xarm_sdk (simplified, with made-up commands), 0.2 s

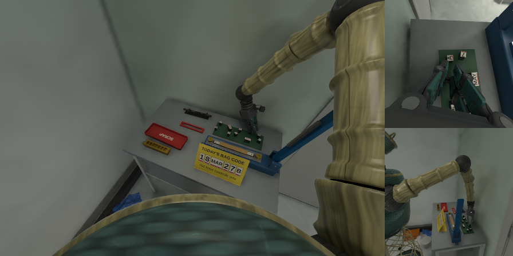R 687 -381 54, -35 -36 -86, -70 71 -1, 14. Base. Head -2 49. Camera 129 -4 731, 65 -3 -76, -4 -100 0
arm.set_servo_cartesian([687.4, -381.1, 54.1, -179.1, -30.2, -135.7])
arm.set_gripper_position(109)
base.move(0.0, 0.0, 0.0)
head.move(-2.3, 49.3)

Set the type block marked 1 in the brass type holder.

arm.set_servo_cartesian([685.9, -374.5, 83.6, -179.6, -29.8, -137.5])
arm.set_gripper_position(75)
head.move(-2.2, 49.3)
